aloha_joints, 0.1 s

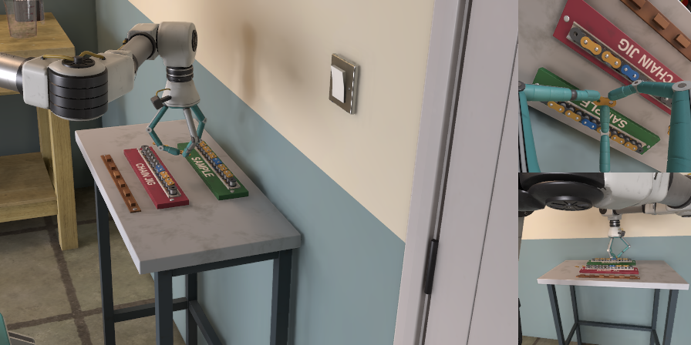R joints 87 56 -86 114 85 -91 -33, 559 -261 46, 2 -1 -100, -2 100 -1, 16, tips 0 -14 167, 12 6 167, -13 8 168. Torso joints 344. Base. Camera 13 -1834 756, 39 83 -40, 91 -41 3
[1.524, 0.970, -1.497, 1.984, 1.492, -1.591, -0.581, 0.09, 0.000, -0.014, 0.167, 0.012, 0.006, 0.167, -0.013, 0.008, 0.168, 0.344, 0.000, 0.000, 0.000]

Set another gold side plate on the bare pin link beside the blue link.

[1.516, 0.957, -1.499, 2.084, 1.487, -1.600, -0.258, 0.07, 0.000, -0.013, 0.166, 0.011, 0.007, 0.167, -0.010, 0.006, 0.166, 0.344, 0.000, 0.000, 0.000]
